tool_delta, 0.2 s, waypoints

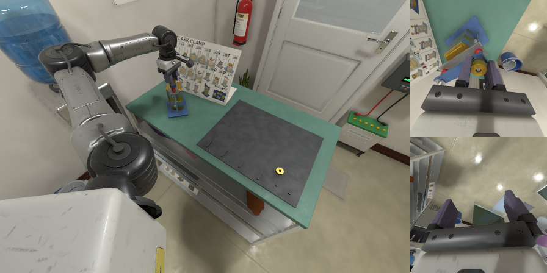R 357 374 -369, 0 100 0, 12 0 -99, 94. L -153 443 669, 0 100 0, -53 0 -85, 29. Base. Head 83 53. Camera 672, 0 80 61, 100 0 0

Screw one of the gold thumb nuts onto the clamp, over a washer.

R501500499500500500500 L499499502500500610471 B500500500 E500500
